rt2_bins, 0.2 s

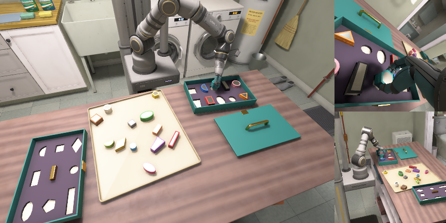R 340 323 917, 0 0 -100, 81 -59 0, 34, tips 13 15 105, 20 61 105, 5 62 105. Base. Camera 905 -142 1478, -61 21 -76, 31 95 2

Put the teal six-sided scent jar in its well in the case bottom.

0 128 128 128 128 128 127 193 128 128 128 128 128 128 128 128 128 128 128 128
